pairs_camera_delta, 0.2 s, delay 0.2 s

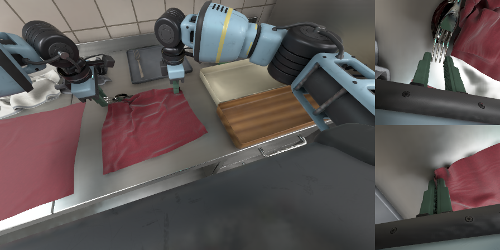R -45 -139 530, -1 54 84, 20 83 -53, 2. L -300 -90 484, -5 39 92, 30 88 -36, 23. Base. Head -17 57. Camera 390, 0 -54 -84

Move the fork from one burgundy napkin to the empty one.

R: position x=+0 y=+0 z=+0 grip=-1 | L: position x=-1 y=+1 z=-1 rotation rx=+4.3 ry=-1.2 rz=+0.8 grip=-10 | base forward=+0 left=+0 turn_left=+0.0
